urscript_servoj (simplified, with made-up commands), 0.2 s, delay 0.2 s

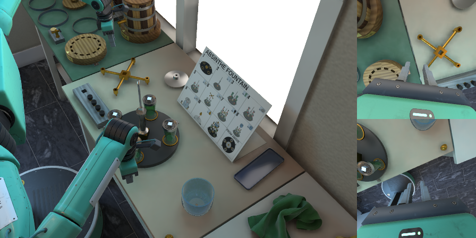R joints 97 81 -84 126 -82 99 -135, 424 -398 211, 0 0 -100, 0 -100 0, 21. L joints 116 66 -120 113 95 -74 33, 537 359 146, 10 -4 -99, -19 -98 2, 36. Torso joints 586. Base. Camera 361 -1007 1174, 23 61 -76, 94 -33 1
right: servoj([1.6887, 1.4202, -1.4729, 2.1953, -1.4296, 1.7310, -2.3504])
right: rq_move(206)
left: servoj([2.0192, 1.1470, -2.0945, 1.9744, 1.6508, -1.2980, 0.5839])
left: rq_move(172)
set_torso([0.586])
set_base([0.000, 0.000, 0.0000])

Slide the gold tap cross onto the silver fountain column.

right: servoj([1.6874, 1.4203, -1.4737, 2.1958, -1.4310, 1.7293, -2.3503])
left: servoj([1.9560, 1.1446, -2.1151, 2.1001, 1.5054, -1.0938, 0.5020])
set_base([0.000, 0.000, -0.0002])
